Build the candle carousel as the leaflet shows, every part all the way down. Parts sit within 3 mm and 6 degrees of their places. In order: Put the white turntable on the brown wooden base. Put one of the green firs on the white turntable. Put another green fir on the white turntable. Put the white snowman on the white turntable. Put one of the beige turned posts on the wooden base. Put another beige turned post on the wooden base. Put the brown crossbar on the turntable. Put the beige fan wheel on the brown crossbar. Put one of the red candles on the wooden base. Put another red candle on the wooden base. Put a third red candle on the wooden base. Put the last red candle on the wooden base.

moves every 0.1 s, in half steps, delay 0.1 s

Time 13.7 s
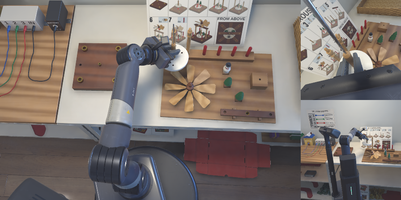C570 R498735384563562546559500420015e455689274

R390512518
R390514518
R391516515
R391518515500498500500
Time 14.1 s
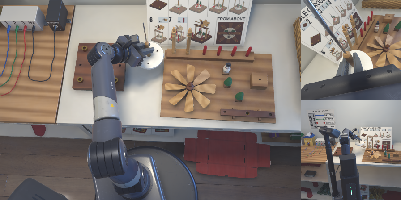C570 R478737387563562547560500420015e454690279

R391518515
R393522515
R393524515
R395526514
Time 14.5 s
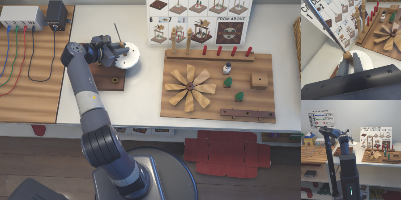C570 R451741390563562547560500420015e448691287

R397528513
R407532511
R421534509
R448532507
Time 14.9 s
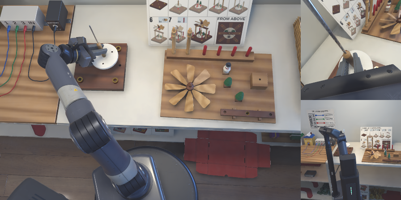C570 R429747393563562547560500420015e438694297

R475528502
R492516501
hold
hold
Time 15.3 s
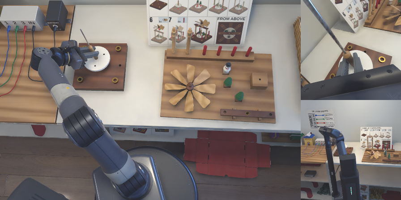C570 R422753394563562547560500420015e434697301

hold
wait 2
R506498498
hold
hold
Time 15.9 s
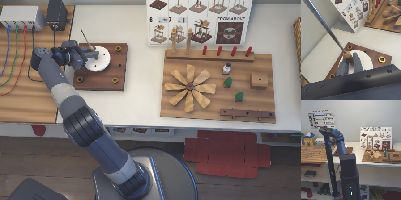C570 R422753394562562547560500420015e434697301

R502498499
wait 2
R502500499501498502500
hold
R502504499
R502508499
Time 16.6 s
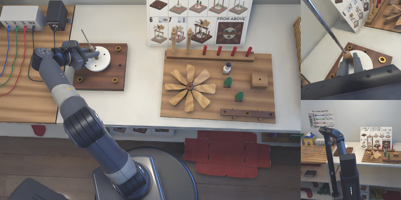C570 R422753394562563548561500421015e434696300

R502510499
R502508499
R502508499
R501508497
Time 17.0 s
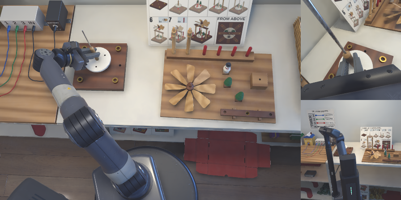C570 R422755394562563548561501421015e434696301

R502510499
R502510499
R502510499
R502510499
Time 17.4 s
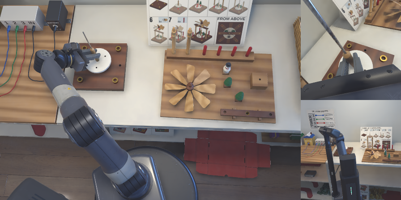C570 R422757394561563548561501421015e434697301

R502510499
R502508499
R502508499
R502510499
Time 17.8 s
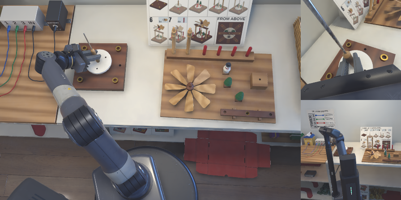C570 R422760394561563548561501421015e433697302

R502510499
R502508499
R502508499
R502508499
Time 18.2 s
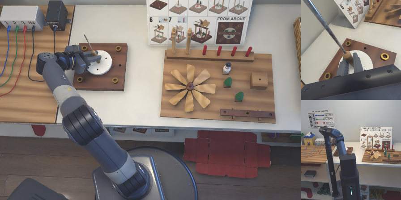C570 R422762394562563548561501421015e433697302

hold
hold
R502500499500500500513
hold
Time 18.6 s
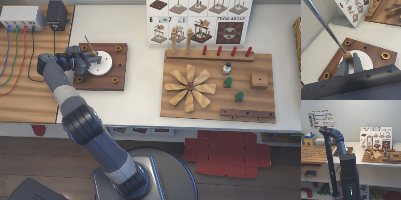C570 R422763394562563548561501421015e433697303

hold
hold
hold
hold
R489494489
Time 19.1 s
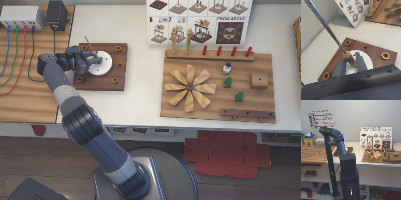C570 R422763394562563548561500421028e433697303

R475490476500496500500
R463480459498492501500
R461470449498490501500
R481464449500488500500
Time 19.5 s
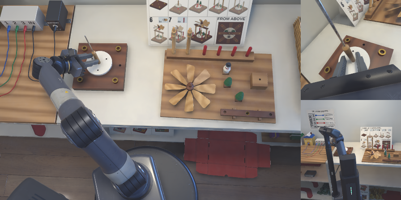C570 R418762391561563549563500422028e432696299

R508462457500488500521
R545468468498490501500
R574478475498490501500
R597486478498492501500
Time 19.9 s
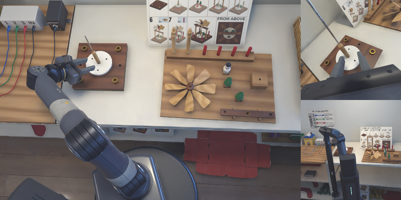C570 R418754380556563554570500428042e440692289

R607490481500494500500
R610494484500494500500
R613496485
R612498487498496501500
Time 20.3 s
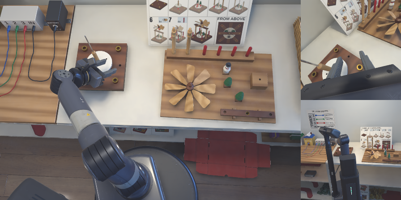C570 R440752376552563557574500433049e453690276

R612502487498496501500
R612502487500496500500
R613502489
R613504489500496500500
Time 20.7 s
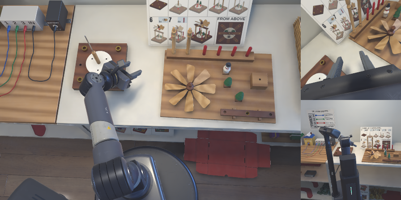C570 R464752374550564558576500435049e458690263

R612504487
R610504484500496500500
R611506481
R611508479500496500500
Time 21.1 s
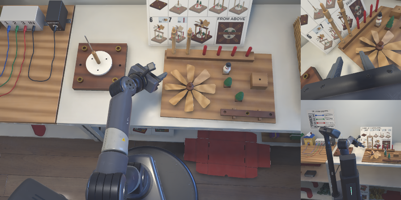C570 R485753371549564560578500437049e453691256

R612510477500496500500
R610512473500496500500
R610512469500496500500
R608514463500496500500
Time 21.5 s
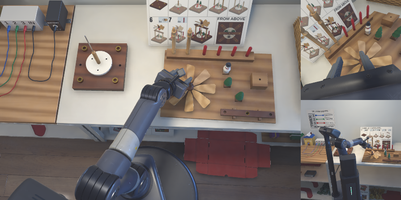C570 R512755366546564562580500440049e448691260

R603516456500494500500
R600522449500494500500
R596524444500494500500
R593528443499494498500
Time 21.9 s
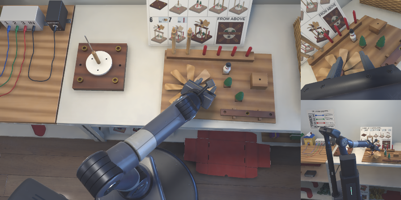C570 R531758358543564563583500444049e450690269

R591528448499492498500
R588530463497492499500
R578528480498492501500
R556522500500494500500
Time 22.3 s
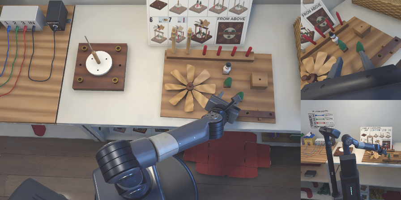C570 R554765346539564566586500449049e463690276

R533514512
R514504512
hold
hold
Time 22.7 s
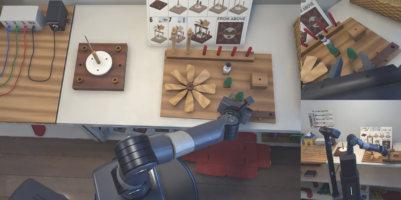C570 R562768347537565567587500452049e472691280

hold
hold
R498500501
R496500502
hold
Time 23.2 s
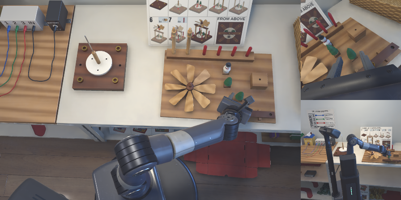C570 R562768347537565567587500451049e472691280

hold
hold
R505510511
R511520521
R514528529
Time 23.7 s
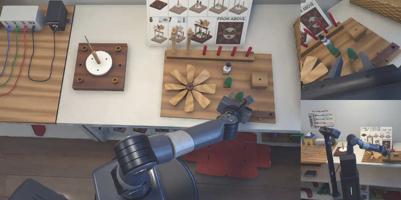C570 R562769348538564567587500451049e472691280

R514526527499498498500
R510520519
R507512512500500500500
R502506506
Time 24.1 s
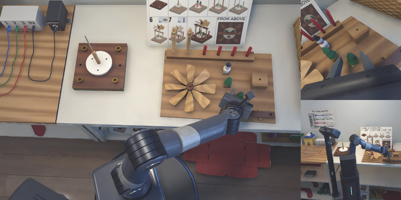C570 R565774354537565567588499452049e478693284

hold
hold
R500498500500500500469
hold
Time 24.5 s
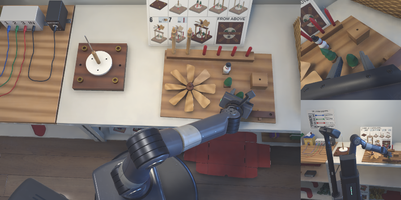C570 R566775354537565567588499452049e479694284

R500500500
hold
hold
hold
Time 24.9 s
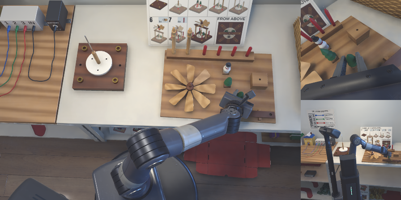C570 R566775355537565567588499452027e479694284

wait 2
R500496500
R500490500
R500484500
R498480501
R493470503500494500500
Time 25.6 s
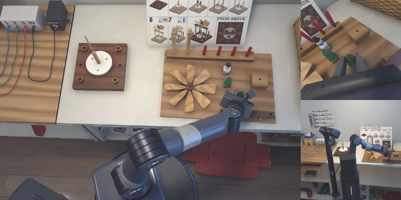C570 R566773354537565567588499452027e479693284

R483462505500486500500
R463450511500478500500
R441442519500470500500
R421440523500466500500
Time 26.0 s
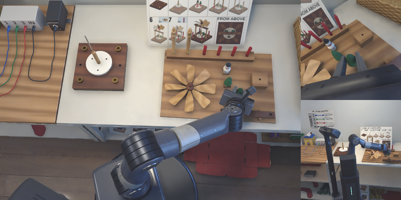C570 R562765356531565570592499460027e475692282

R408444524500464500500
R401448527501462502500
R398454530501462502500
R395462534500462500500
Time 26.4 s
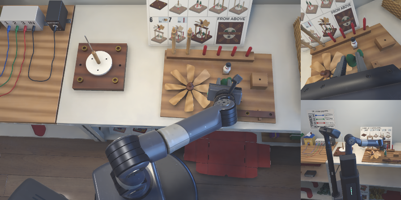C570 R543753361512565575599499485027e466690278

R393468534500462500500
R393474534501462502500
R392480537501460502500
R393486539501460502500
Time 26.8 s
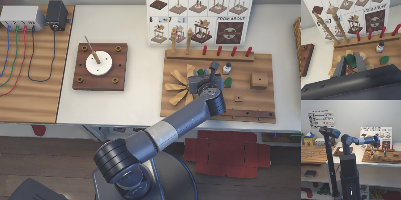C570 R520746367491565575599499513027e459690276

R392488541501462502500
R392492541500462500500
R393496541502462499500
R393500541501462502500
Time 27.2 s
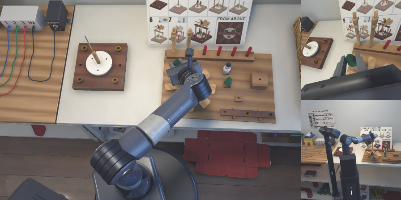C570 R497744376470565570592499540027e458690275

R391502540501462502500
R391506540501462502500
R394508536501464502500
R393514534501462502500
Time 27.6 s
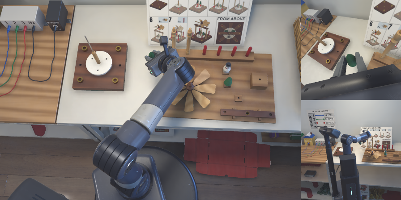C570 R474744384452565559577499564027e459690279

R392518533501462502500
R396524531500462500500
R397528528500462500500
R398536526501462502500
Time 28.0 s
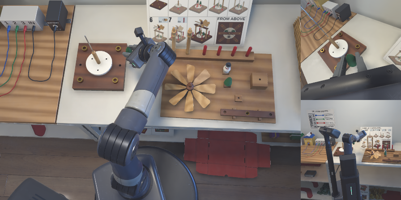C570 R451748391438565543556499583027e460691288

R403540522501464502500
R416546518501466502500
R436546514500472500500
R460540508500480500500
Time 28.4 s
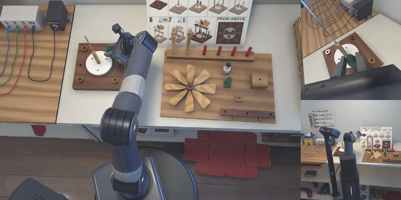C570 R432755395429565527535499594027e460694301

R479530502500486500500
R493516499
R500504500
R502500499
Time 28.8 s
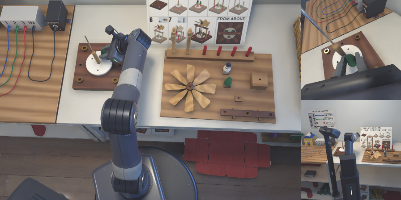C570 R425763396426565516521499598027e459697308

hold
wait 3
R501498497
hold
hold
